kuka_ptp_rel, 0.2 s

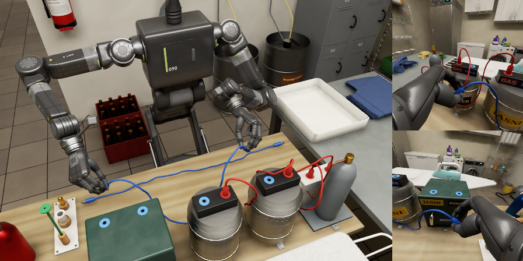R joints 39 90 -49 110 72 -26 57, 479 -400 244, 28 46 -84, 94 -31 14, 11, tips 14 32 125, 24 58 125, 7 58 125, -10 43 56, -22 42 51. L joints 36 21 -45 126 -14 -92 96, 506 82 270, 61 -37 -70, -71 -64 -29, 11, tips 14 -32 124, 23 -57 126, 6 -58 125, -10 -42 56, -22 -41 51. Torso joints 307. Base. Camera 1150 -304 1002, -71 23 -67, 34 94 -3

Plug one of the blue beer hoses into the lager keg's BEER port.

R: PTP_REL {A1 0.59, A2 -0.99, A3 0.55, A4 -1.64, A5 5.54, A6 2.30, A7 -0.15}
R: GRIP(0.1)
L: PTP_REL {A1 1.78, A2 -6.66, A3 -1.07, A4 -4.66, A5 -6.07, A6 0.31, A7 5.79}
L: GRIP(0.0)
